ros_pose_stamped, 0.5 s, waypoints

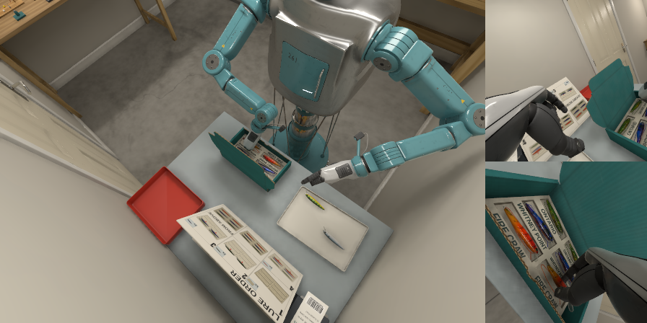R 384 -49 47, -22 -36 -91, 96 6 -26, 4, tips 16 34 125, 16 61 126, 6 44 66. L 419 281 243, 23 -41 -88, -87 31 -37, 39, tips 15 -11 124, 15 -86 126, 6 -43 74. Base. Camera 719 345 1005, -23 -34 -91, -67 73 -11
right_pose: {position: {x: 0.3839, y: -0.0487, z: 0.0467}, orientation: {x: 0.651, y: 0.729, z: -0.210, w: 0.039}}
right_gripper: {position: 0.0038}
right_thumb: {thumb_x: 0.0157, thumb_y: 0.0340, thumb_z: 0.1246}
right_index: {index_x: 0.0158, index_y: 0.0614, index_z: 0.1256}
right_middle: {middle_x: 0.0064, middle_y: 0.0442, middle_z: 0.0661}
left_pose: {position: {x: 0.4195, y: 0.2810, z: 0.2431}, orientation: {x: 0.535, y: -0.809, z: 0.242, w: 0.016}}
left_gripper: {position: 0.0390}
left_thumb: {thumb_x: 0.0154, thumb_y: -0.0105, thumb_z: 0.1244}
left_index: {index_x: 0.0154, index_y: -0.0857, index_z: 0.1256}
left_middle: {middle_x: 0.0061, middle_y: -0.0434, middle_z: 0.0744}
base: {forward: 0.0000, left: 0.0000, turn_left: 0.000}

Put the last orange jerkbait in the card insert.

right_pose: {position: {x: 0.3839, y: -0.0487, z: 0.0347}, orientation: {x: 0.647, y: 0.731, z: -0.214, w: 0.038}}
right_gripper: {position: 0.0031}
right_thumb: {thumb_x: 0.0157, thumb_y: 0.0330, thumb_z: 0.1246}
right_index: {index_x: 0.0158, index_y: 0.0625, index_z: 0.1257}
right_middle: {middle_x: 0.0063, middle_y: 0.0441, middle_z: 0.0667}
left_pose: {position: {x: 0.4193, y: 0.2816, z: 0.2427}, orientation: {x: 0.535, y: -0.809, z: 0.242, w: 0.016}}
left_gripper: {position: 0.0188}
left_thumb: {thumb_x: 0.0154, thumb_y: -0.0227, thumb_z: 0.1244}
left_index: {index_x: 0.0154, index_y: -0.0699, index_z: 0.1246}
left_middle: {middle_x: 0.0061, middle_y: -0.0434, middle_z: 0.0734}
base: {forward: -0.0002, left: 0.0000, turn_left: 0.000}
